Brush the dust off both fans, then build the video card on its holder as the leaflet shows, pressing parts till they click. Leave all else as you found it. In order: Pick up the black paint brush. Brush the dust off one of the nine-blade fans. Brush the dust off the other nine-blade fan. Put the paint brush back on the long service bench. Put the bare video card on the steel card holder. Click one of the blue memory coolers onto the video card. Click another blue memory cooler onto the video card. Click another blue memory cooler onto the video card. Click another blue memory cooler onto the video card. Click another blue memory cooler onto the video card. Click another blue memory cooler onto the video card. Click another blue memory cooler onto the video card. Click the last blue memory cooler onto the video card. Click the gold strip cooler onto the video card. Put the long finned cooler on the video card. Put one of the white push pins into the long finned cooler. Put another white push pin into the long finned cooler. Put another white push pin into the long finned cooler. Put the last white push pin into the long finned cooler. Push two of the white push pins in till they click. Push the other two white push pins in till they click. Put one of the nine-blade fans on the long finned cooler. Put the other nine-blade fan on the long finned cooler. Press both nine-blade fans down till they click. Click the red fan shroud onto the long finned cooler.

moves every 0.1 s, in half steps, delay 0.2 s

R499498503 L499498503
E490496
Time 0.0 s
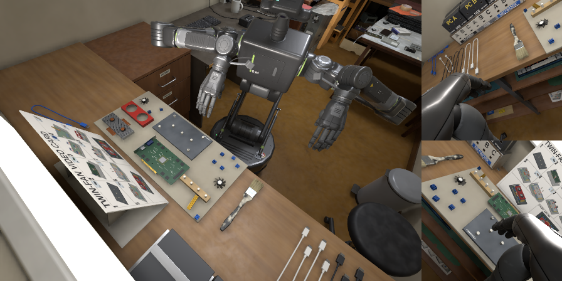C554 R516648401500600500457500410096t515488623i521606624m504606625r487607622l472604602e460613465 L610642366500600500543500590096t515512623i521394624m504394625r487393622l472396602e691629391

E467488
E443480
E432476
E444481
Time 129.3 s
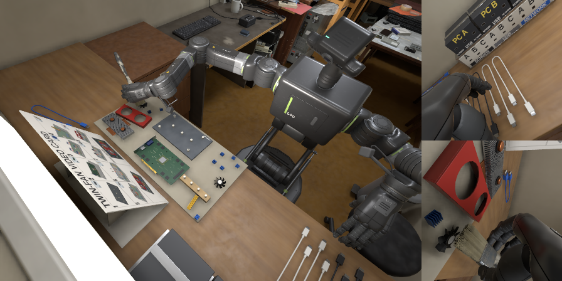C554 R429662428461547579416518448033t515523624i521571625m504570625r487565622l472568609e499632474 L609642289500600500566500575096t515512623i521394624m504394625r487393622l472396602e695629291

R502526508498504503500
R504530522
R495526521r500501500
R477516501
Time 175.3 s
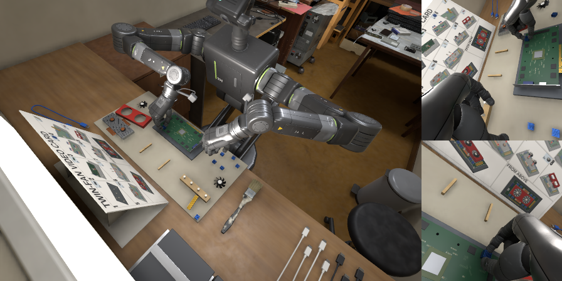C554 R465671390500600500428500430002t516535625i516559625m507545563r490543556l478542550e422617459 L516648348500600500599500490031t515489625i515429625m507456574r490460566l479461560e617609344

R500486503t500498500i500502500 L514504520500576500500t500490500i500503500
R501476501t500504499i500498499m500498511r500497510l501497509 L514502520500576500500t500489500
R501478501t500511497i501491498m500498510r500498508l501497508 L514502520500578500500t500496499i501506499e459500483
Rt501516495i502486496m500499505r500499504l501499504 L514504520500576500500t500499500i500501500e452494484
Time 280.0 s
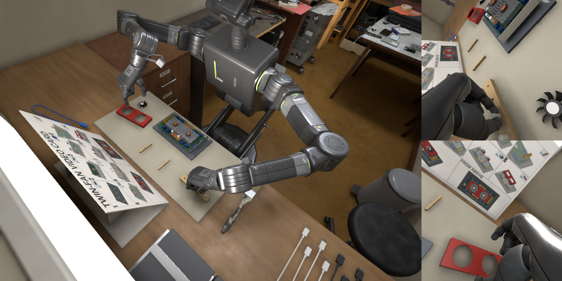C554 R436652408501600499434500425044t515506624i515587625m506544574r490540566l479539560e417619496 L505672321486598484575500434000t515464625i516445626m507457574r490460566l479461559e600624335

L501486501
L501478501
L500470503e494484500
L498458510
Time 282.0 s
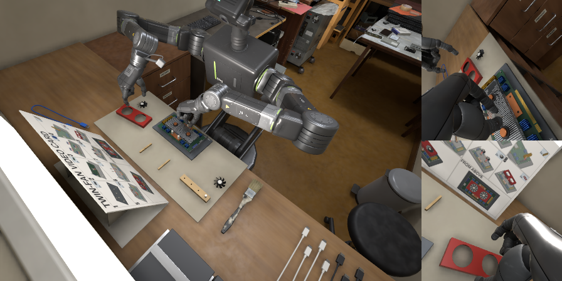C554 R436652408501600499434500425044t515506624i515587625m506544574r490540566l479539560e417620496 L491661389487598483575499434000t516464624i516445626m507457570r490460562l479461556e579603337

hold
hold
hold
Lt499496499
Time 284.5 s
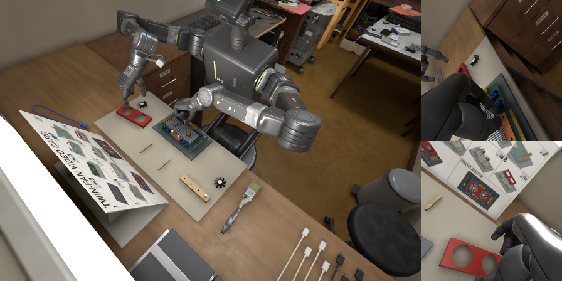C554 R436652408501600499434500425044t515506624i515587625m506544574r490540566l479539560e417620496 L487667396486598484576500435000t515464624i516445626m507457570r490460562l479461556e570604338

Lt502497499
hold
hold
Lt501493498i501507498m500499499r500499499l500499499
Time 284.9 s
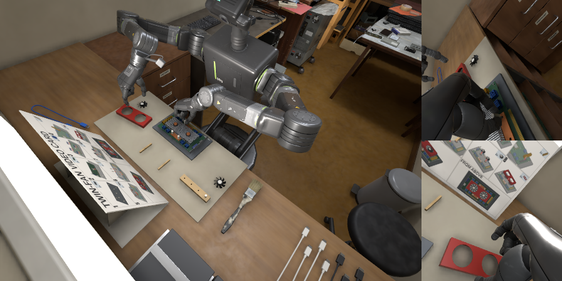C554 R436652408501600499434500425044t515506624i515587625m506544574r490540566l479539560e417620496 L487667396486598484576501435000t515464624i516445626m507457570r490460562l479461556e570604337

L503502500t501490497i501509497m500500497r500499497l501499498
L503508500t502489496i502511496l501499498
L503512500m500500497r500500497l500499498
L503514500t502489497i502512496m500500497r500499497l500500498e496500501
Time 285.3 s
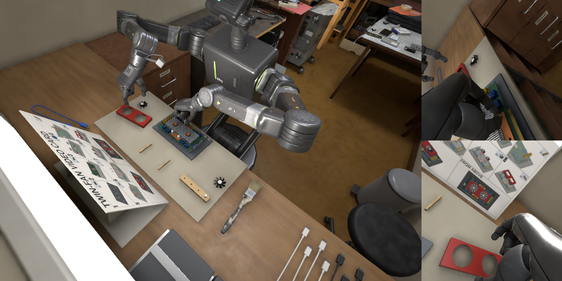C554 R436652408501600499434500425044t515506624i515587625m506544574r490540566l479539560e417620496 L487668396486598484576501435000t515463624i516445626m507456568r490459560l479460555e570604337

L503514500t501492498i501509497m500500498r500500498
L503510500t500497499i500503499m500500501r500500501l501500500
L503504500t500501500i500499500l500500501
L501496499t501502500i500498500m500500502
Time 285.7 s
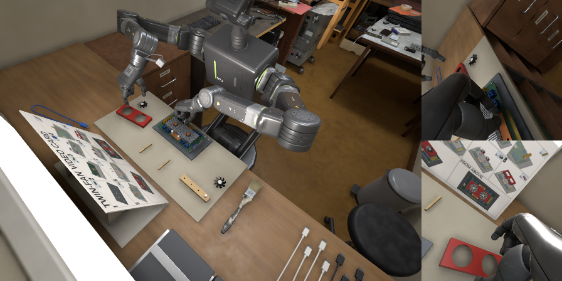C554 R436652408500600499434500425044t515506624i515587625m506544574r490540566l479539560e417619496 L487669396486598484576501435000t515463624i516445626m507456565r490459557l479459552e570604338

L501490499t501502500i500498500l500500501
L501484499t501502500i500497500
L503478500t500503500i499496500
L501472501t500502500
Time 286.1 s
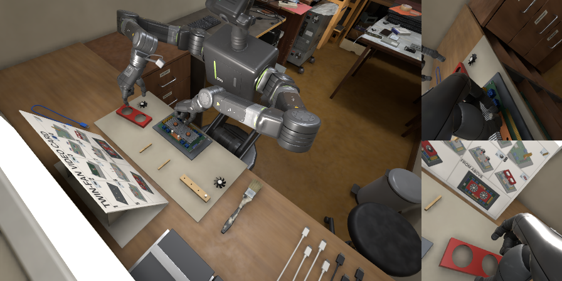C554 R436652408501600499434500425044t515506624i515587625m506544574r490540566l479539560e417619496 L487669396486598484576500435000t515465624i516443626m507456567r490459559l479459554e570604338

L503468500i499497500m500500502r500500502l500500502
L505462490m500500505r500501505
L509458475m500500505
L519466444m499500504r500501504l500500502
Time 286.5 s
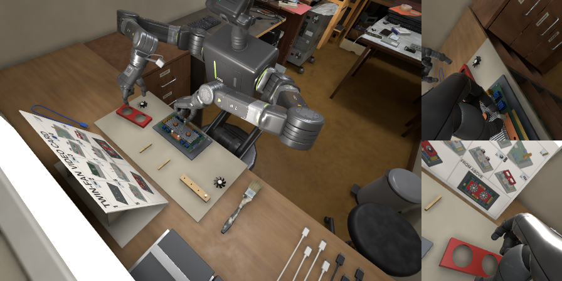C554 R436652408501600499434500425044t515506624i515587625m506544574r490540566l479539560e417619496 L487663396486598484576500435004t515467624i515439626m507456568r490459560l478459555e571602338

L528478416t499501501
L533492398m500500502r500500502l500500502e578538490
L534498394l501502503e575538492
L533500392m500500501e568538496
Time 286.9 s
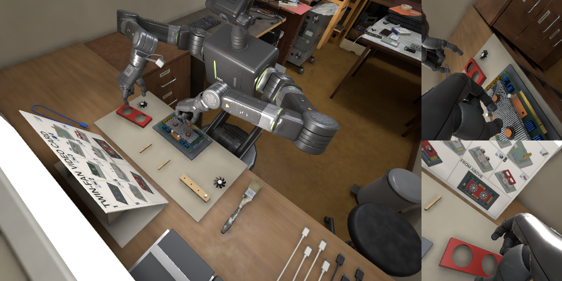C554 R436652408501600499434500425044t515506624i515587625m506544574r490540566l479539560e417619496 L490658386486598484576501435005t515467624i515439626m506457573r491460565l478459557e581604337

L534498394e561534500
L533500395e547528503
L534500394
L533502395
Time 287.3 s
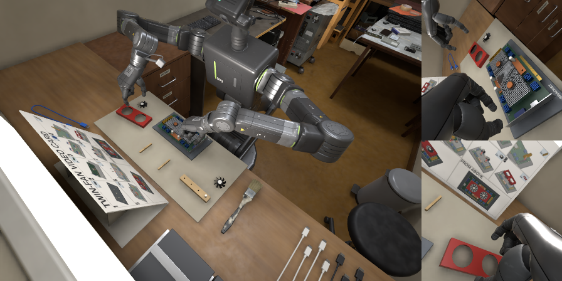C554 R436652408501600499434500425044t515506624i515587625m506544574r490540566l479539560e417620496 L497658364486598485576501435005t515468625i515439626m506457574r491460566l479461560e595612336

L532500393
L531500393
L533502395e508512500
L533506398e503504500
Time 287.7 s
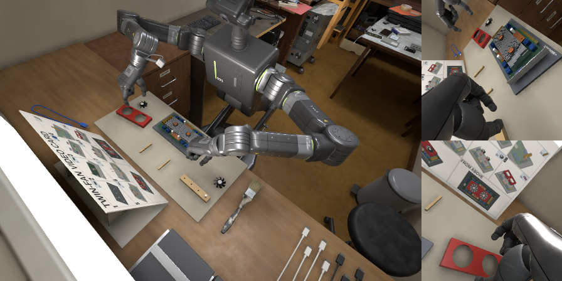C554 R436652408501600499434500425044t515506624i515587625m506544574r490540566l479539560e417619496 L504658339486598485576501435005t515468625i515439626m506457574r491460566l479461560e603617336

L530510403499500499500e494510497
L522518430e494512497
L513526458e494512497
L506518483
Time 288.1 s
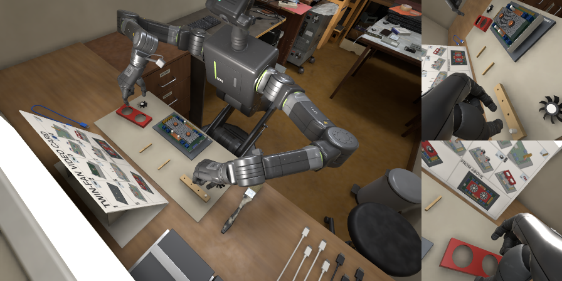C554 R436652408501600499434500425044t515506624i515587625m506544574r490540566l479539560e417619496 L510660319486598485576501435005t515468625i515439626m506457574r491460566l479461560e604620336

hold
hold
hold
hold
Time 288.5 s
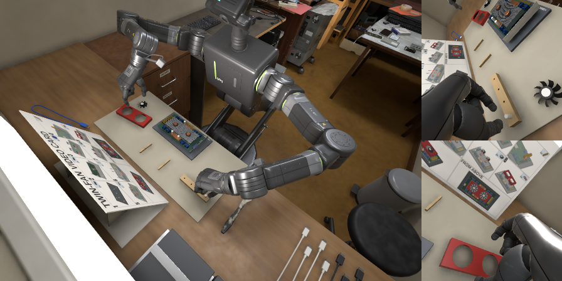C554 R436652408501600499434500425044t515506624i515587625m506544574r490540566l479539560e417620496 L511664315486598485576500435005t515468625i515439626m506457574r491460566l479461560e604621336

hold
L500496503
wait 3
Ri500501500
Rt500496501i500506501
Rt500489500i500512500
Rt500484499i500516498
Rt501486498i501512497
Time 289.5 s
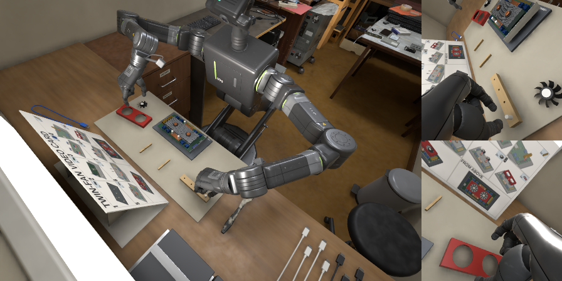C554 R436652408501600499434500425045t515506625i515589626m506544574r490540566l479539560e417620496 L511663316486598484576500435005t515468625i515439626m506457574r491460566l479461560e604621336

Rt500491498
Rt500496499
hold
hold
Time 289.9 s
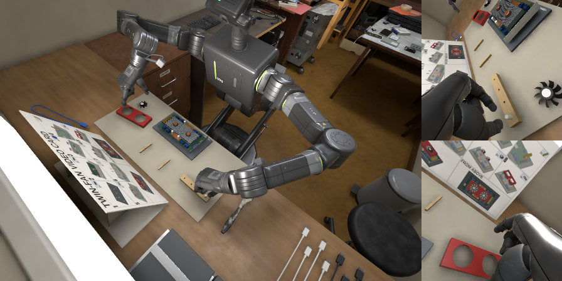C554 R436652408501600499434500425070t515489623i515604624m506544574r490540566l479539560e417620496 L511663316486598484576500435005t515468625i515439626m506457574r491460566l479461560e604621336

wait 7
R500482506500506500500t500510501i499487502 L500514503
R500468511500516500500t500516502i499481497 L500532503
R498472521500538500500t500515499i500482494 L501540501500502500500
R499486531501558499500t500512493i501487486 L501538501t500496500i500504500
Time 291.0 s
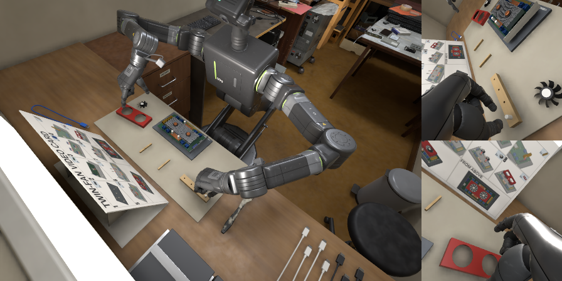C554 R436652408501600500434500425072t515488623i515605623m506544574r490540566l479539560e417619496 L511664316486598484576500435005t515468625i515439626m506457574r491460566l479461560e604621336

R497500538503570500500t500511486i501489486e505466470 L500524500t500494500i501506500
R497506541501576501500t501511484i501490490e509448475 L500510503t500494500i501506500
R496510542501578501500t501510488i501490496e516438479 L500500503t500494500i501507500
R497512544500578500500t501512494e519436479 L501500504t500497499i500504499
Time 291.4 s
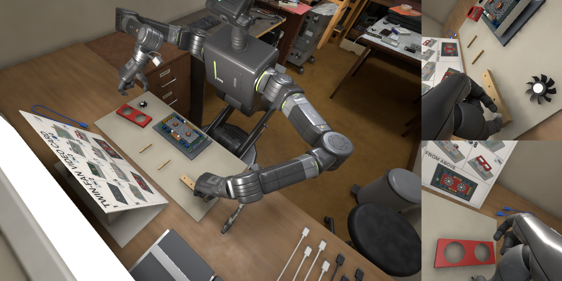C554 R436648413501600500412501453038t515509618i516579612m506544574r490540566l479539560e417614492 L511672316486598485575500434001t515465625i516441626m506457574r491460566l479461560e604624336

R496522542501578499500t501510498i501495500e520438481 Lt501496498i501505498m500500498r500500498l500499498
R496536539503574500500t501510500i501495500e520442481 Lm500500497r500500497l500500498
R496566534503562500500t500498500i500498500r500500499e518458475 Ll500500498
R498586524500546500500t500496499i500499499m500500498r500500498l500500498e512474472 Lm500500497r499500498l500500498
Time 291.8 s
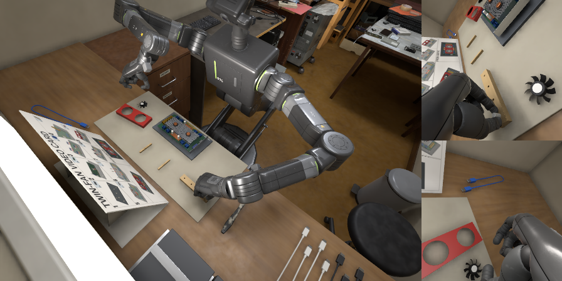C554 R435650420501600499400501499021t516521607i517570608m506544574r490540566l479539560e421602489 L511672316486598485575500434000t514464625i516444626m506457574r491460566l479461560e604624336

R500582514500526500500t500497500i500498500m500500501r499500500l500500501e507486472 L501494501
R500562508t500503500m500500501r500500501l500500501e502500476 L501486501r500499498
R501532504500502500500m500500501r500500501l500500501 L501476501
R501512504t500505500 L500470503
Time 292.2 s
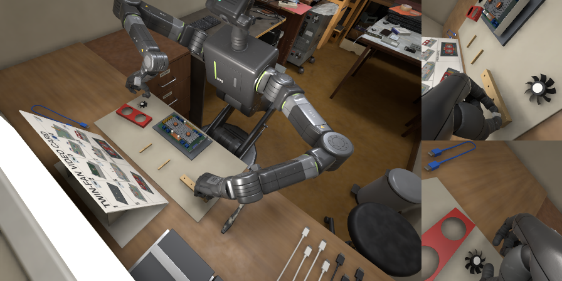C554 R434666426501600500408501538019t517522606i517567607m506544573r490540565l479539559e423596483 L511672316486598485575500434000t515464624i516444626m506456570r490460563l479461557e604624336

Rt500501499i500498499 L498460507
Rt500501499m500500498r500500498l500500498 L495452518
Rt500501500i500500501m500500501r499500500l501500500 L490450548e503478503
Rt500501500i500499500m500500499r500500499l500500499 L484458576e508474506
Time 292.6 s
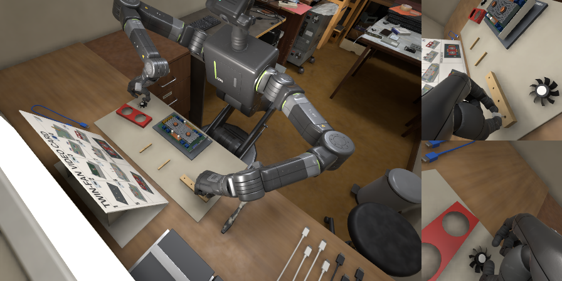C554 R434671427501600500408501539013t517527606i517565608m506544574r490540566l479539560e423597482 L511667316486598485575500434000t515464624i516444626m506456570r490459562l479461556e604623336

Ri500501501m500500501r500500501l500500501 L480472596
Rt501501500i500501500 L477484604
L477496607
L476498605
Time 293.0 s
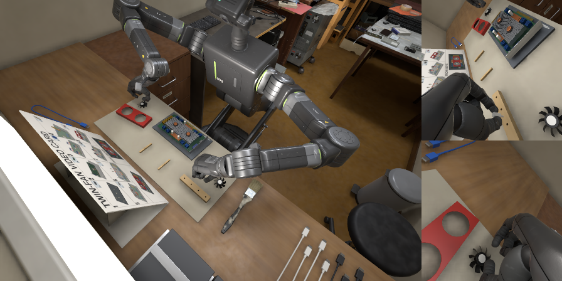C554 R434670427501600500408501539011t517528606i518564608m506543573r490540565l478539559e423597482 L508659329486598484575500434000t515464624i516444626m506456570r490459562l479461556e605618337

L477498607e479480498
L476498608
L477498607
L477498607
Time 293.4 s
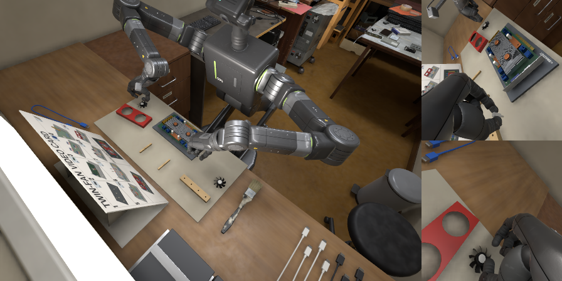C554 R434671427501600500408501539011t518529606i518566608m506544574r490540566l478539560e423597482 L503659350486598484575500434000t515464624i516444626m506456570r490459562l479461556e603616336

L477498607
L477500607e441464501
L479508603e435460504
L480518593
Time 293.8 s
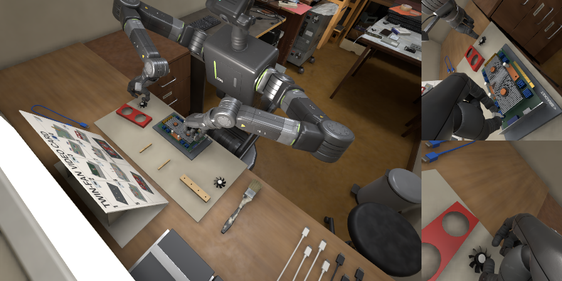C554 R434671427501600500408501539011t518529606i518566608m506544574r490540566l478539560e423597482 L498659371486598484575500434000t515464624i516444626m506456570r490459562l479461556e594611336

L487526568
L493530537
L500522514
hold
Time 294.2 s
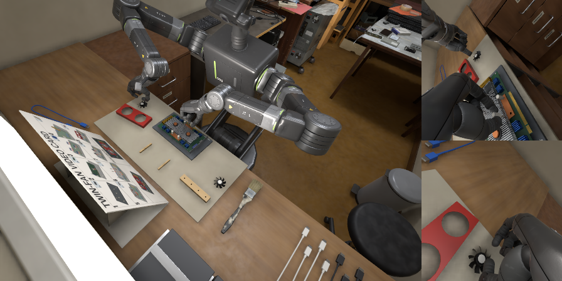C554 R434671427501600500408501539011t518529606i518566608m506544574r490540566l478539560e423597482 L494662389486598484575500434000t515464624i516444626m506456570r490459562l479461556e582605336

hold
hold
L506498497
L509498495
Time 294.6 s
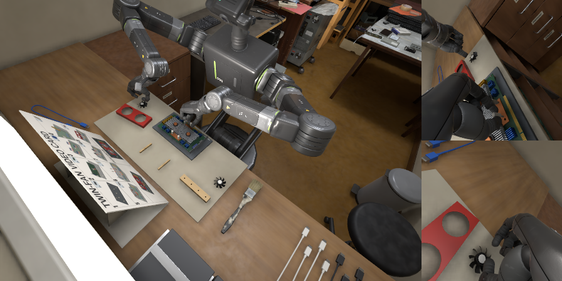C554 R434671427501600500408501539011t518529606i518566608m506544574r490540566l478539560e423597482 L494665391486598485575500434000t515464624i516444626m506456570r490459562l479461556e580605336

L507500496
L503500497500498500500
L500502500
L497502500
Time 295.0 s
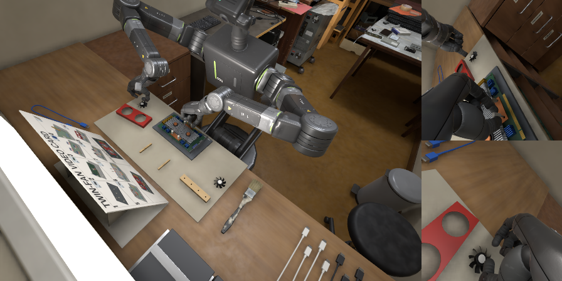C554 R434671427501600500408501539011t518529606i518566608m506544574r490540566l478539560e423597482 L495665390486598485575500434000t515464624i516444626m506456570r490459562l479461556e581606336

hold
L497502500
hold
L500502500
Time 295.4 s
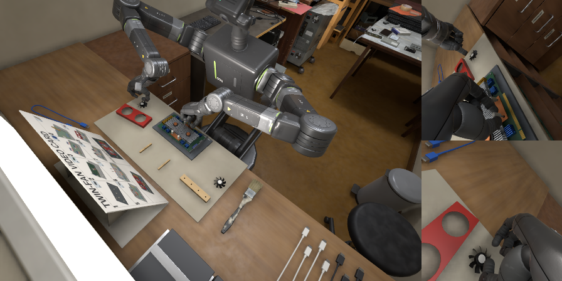C554 R434671427501600500408501539011t518529606i518566608m506544574r490540566l478539560e423597482 L494666390486598484576500435000t515464624i516444626m506456570r490459562l479461556e581606336

L501502501
L501504501
hold
L504500502
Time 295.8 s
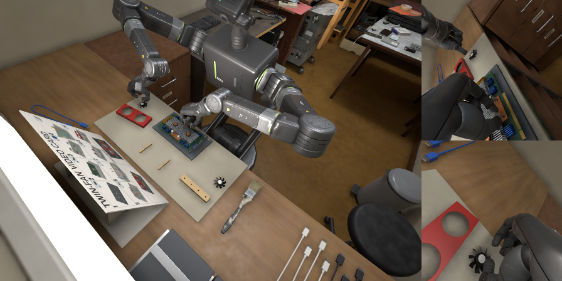C554 R434671427501600500408501539011t518529606i518566608m506544574r490540566l478539560e423597482 L494667390486598484576500435000t515464624i516444626m506456570r490459562l479461556e580607336

hold
hold
hold
hold
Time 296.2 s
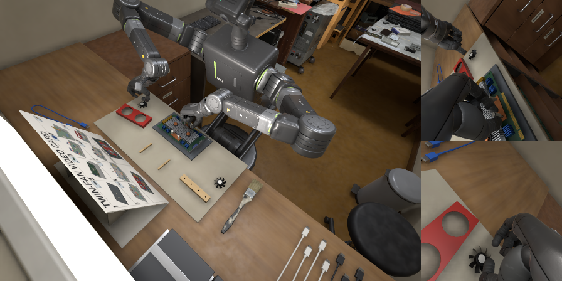C554 R434671427501600500408501539011t518529606i518566608m506544574r490540566l478539560e423597482 L494667390486598484576500435000t515463624i516444626m506456570r490459562l479461556e580607336

hold
L503500500
hold
hold
hold
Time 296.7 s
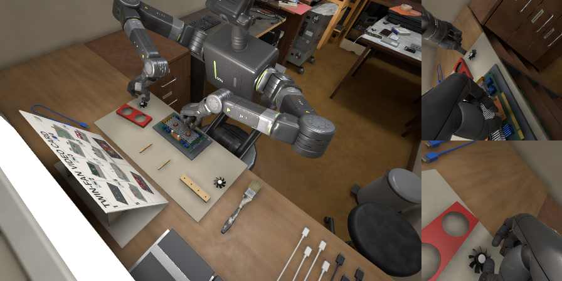C554 R434671427501600500408501539011t518529606i518566608m506544574r490540566l478539560e423597482 L494667390486598484576500435000t515463624i516444626m506456570r490459562l479461556e581607336

L500500500t502492498i501508497m500500499l500499499
L500502500t502489497i501512496m500500497r499499498l500499498
L501508501t502488497i502512496r499500497
L503512500m500500497r500500497l501499498
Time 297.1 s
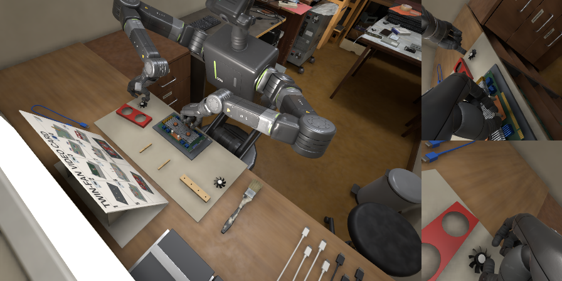C554 R434671427501600500408501539011t518529606i518566608m506544574r490540566l478539560e423597482 L494667390486598484576500435000t515463624i516444626m506456569r490459561l479460556e581607336

L503514500m500500497r500499497l501499498
L503514500t501492497i501509497m500500498r500499498l500500499
L503510500499500499500t501497499i500503499m500500501r499500500
L503504500t501501500i500499500r500501502l500501501
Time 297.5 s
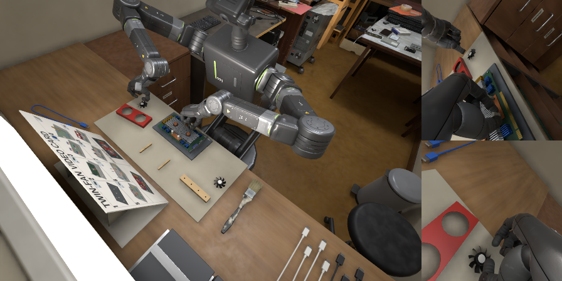C554 R434671427501600500408501539011t518529606i518566608m506544574r490540566l478539560e423597482 L494669390486598484576501435000t515462624i517444626m506456565r490458558l479459553e580608335

L501494501t501501500e497490503
L501490501t501502500i500498500r500500501l500500501
L501484501t500503500i499498500
L501478501t500504500i499495500m500500501r500500501l500500501
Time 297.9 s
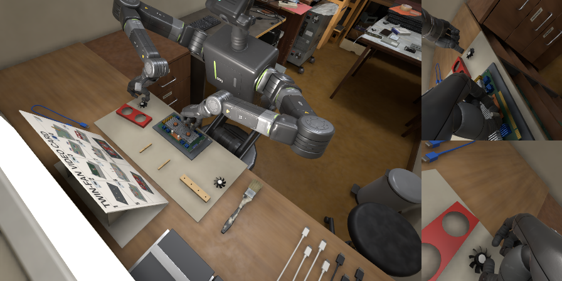C554 R434671427501600500408501539011t518529606i518566608m506544574r490540566l478539560e423597482 L494669389487598484576500435000t515464625i517443626m506456567r490459559l478460554e580608336

L501472501m500501503r500501503l501501502
L501468501t500501500i500498500m500500505r500501505l501501504
L499466501503500497500t500505500i499495500m500500505l501501504
L496470504507500493500t500504500m500500502
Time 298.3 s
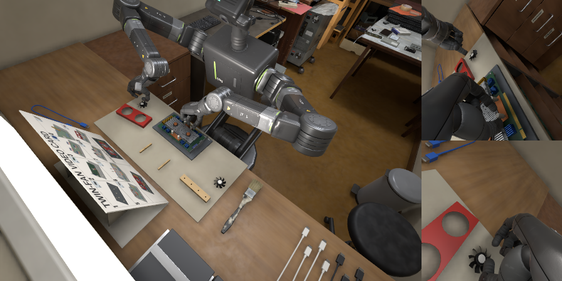C554 R434670427501600500408501539011t518529606i518566608m506544574r490540566l478539560e423597482 L494665390487598484576500435005t515468625i516439626m506457569r490460561l478460556e581606336

L487480507516500488500m500500502r500500502
L481496509522500482500m500500502l500500501
L483508508520500484500e468512498
L487514507513500488500e473512498
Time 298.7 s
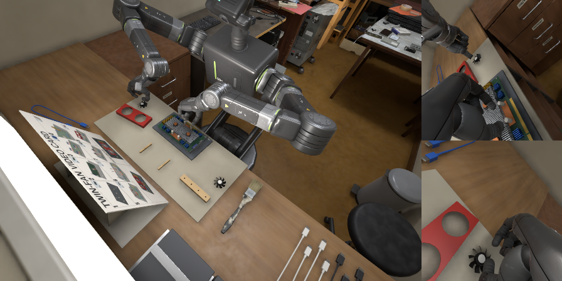C554 R434671427501600500408501539011t518529606i518566608m506544574r490540566l478539560e423597482 L493660390491599489576500435011t515472625i515435626m506457572r490460565l479461559e579605336

L496510504506500495500e487508498
hold
hold
hold
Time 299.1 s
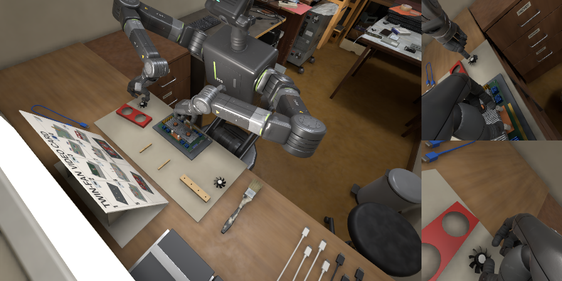C554 R434671427501600500408501539011t518529606i518566608m506544574r490540566l478539560e423597482 L490663392500600499576499435011t515472625i515434626m506456574r490460566l478461560e574607336

hold
L503504500501504499500
L503510500501506499500
L503512500
L501512501
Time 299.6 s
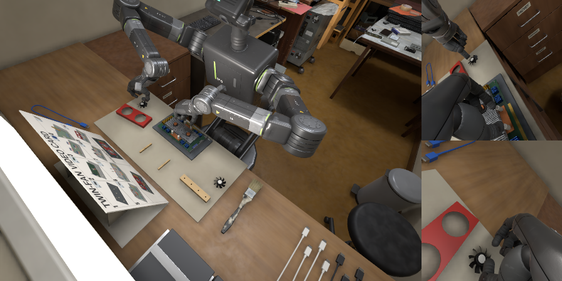C554 R434671427501600500408501539011t518529606i518566608m506544574r490540566l478539560e423597482 L491663392500600499575500434011t515472625i515434626m506456574r490460566l478461560e574608336

L503516503
L504522502i500499500
L504528499
L503532497
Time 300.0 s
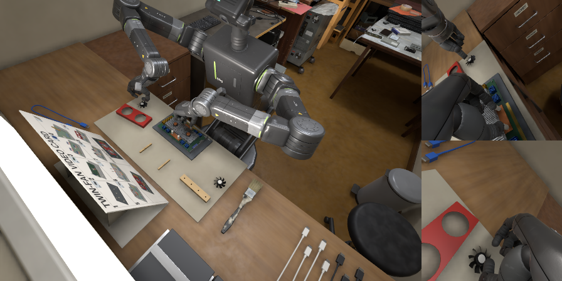C554 R434670427501600500408501539011t518529606i518566608m506544574r490540566l478539560e423597482 L490665392500600500574500433011t515472625i515435625m506456574r490460566l478461560e574609335

L504536496501500499500
L506536497503500500500i499497500
L506534497
L506534497i499496501
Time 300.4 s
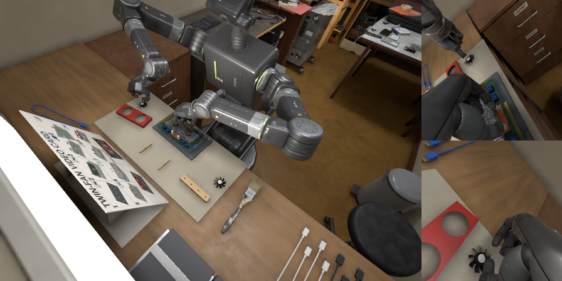C554 R434671427501600500408501539011t518529606i518566608m506544574r490540566l478539560e423597482 L490667392499600501574501433010t515472624i516436625m506456574r490460566l478461560e574611335

L503534497495500494500
L503532497490500490500
L503534497t500500501
Li499495502
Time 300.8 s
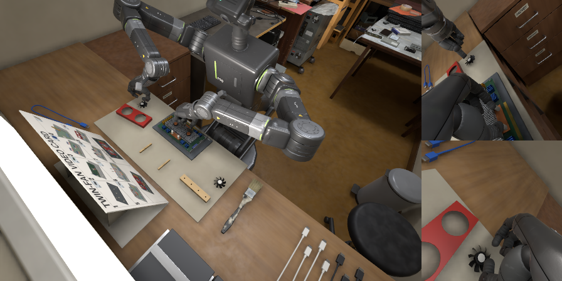C554 R434671427501600500408501539011t518529606i518566608m506544574r490540566l478539560e423597482 L491667392498600501574502433011t515472624i515435624m506456574r490460566l478461560e574611335

L507534493499502496500
L507532493501502499500i498493503
Li498493503
Lt500498499i498493502
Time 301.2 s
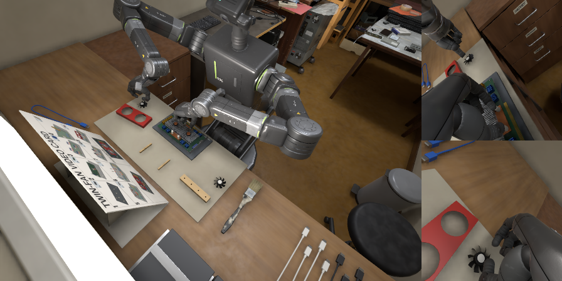C554 R434671427501600500408501539011t518529606i518566608m506544574r490540566l478539560e423597482 L490667393500600499574500433012t515474625i516437624m506456574r490460566l478461560e573610335

Li498492502
hold
Li499491502
hold
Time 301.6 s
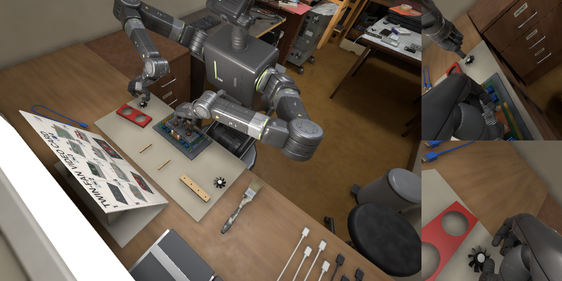C554 R434670427501600500408501539011t518529606i518566608m506544574r490540566l478539560e423597482 L490667392498600501574502432011t515473625i515437625m506456574r490460566l478461560e574611335

Li498490502
L504522496497500494500i498490502e496494501
L503504497i498489502
L501488499t499498500
L500476500t499500500
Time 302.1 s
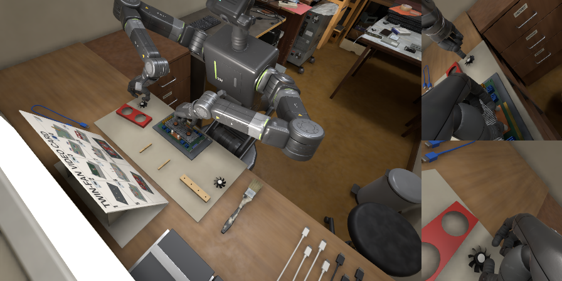C554 R434670427501600500408501539011t518529606i518566608m506544574r490540566l478539560e423597482 L491667392499600501573502432011t515472624i515435625m506456574r490460566l478461560e574611335

L493474493t500501500i500499500
L481484477i501506499
L465494456i501508498
L452500443e479514498
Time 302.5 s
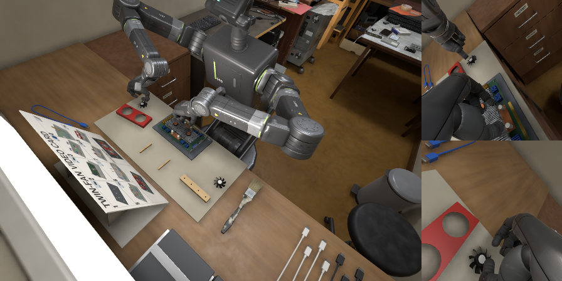C554 R434670427501600500408501539011t518529606i518566608m506544574r490540566l478539560e423597482 L490663391500600500573500432015t515472624i514427627m506456574r490460566l478461560e574609335

L454502445
L465506456i500501500
L478510474
L492512488
